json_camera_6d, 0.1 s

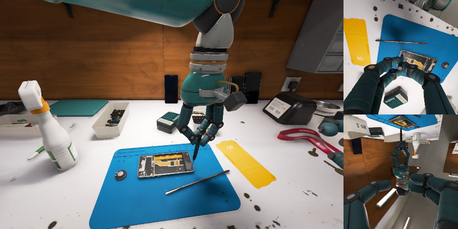R 220 34 180, -87 -23 43, -49 42 -76, 33, tips 0 -26 130, 12 25 131, -12 24 131. L 59 53 290, -1 88 48, -94 16 -30, 0, tips 0 9 145, 12 -7 147, -12 4 143. Base. Head -1 29. Camera 1047, 0 -88 -48
{"right": {"position": [0.220, 0.034, 0.180], "rotation": [0.004, 0.877, 0.481, -0.490, 0.421, -0.763], "gripper": 0.033, "thumb": [0.000, -0.026, 0.130], "index": [0.012, 0.025, 0.131], "middle": [-0.012, 0.024, 0.131]}, "left": {"position": [0.059, 0.053, 0.290], "rotation": [0.341, 0.453, -0.824, -0.940, 0.158, -0.302], "gripper": 0.000, "thumb": [0.000, 0.009, 0.145], "index": [0.012, -0.007, 0.147], "middle": [-0.012, 0.004, 0.143]}, "base": [0.000, 0.000, 0.000], "head": [-0.010, 0.498]}

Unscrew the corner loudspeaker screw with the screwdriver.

{"right": {"position": [0.220, 0.034, 0.180], "rotation": [0.004, 0.877, 0.481, -0.490, 0.421, -0.763], "gripper": 0.034, "thumb": [0.000, -0.026, 0.130], "index": [0.012, 0.025, 0.131], "middle": [-0.012, 0.025, 0.131]}, "left": {"position": [0.059, 0.052, 0.290], "rotation": [0.341, 0.453, -0.824, -0.940, 0.158, -0.302], "gripper": 0.000, "thumb": [0.000, -0.003, 0.139], "index": [0.012, 0.011, 0.138], "middle": [-0.012, 0.006, 0.142]}, "base": [0.000, 0.000, 0.000], "head": [-0.010, 0.495]}
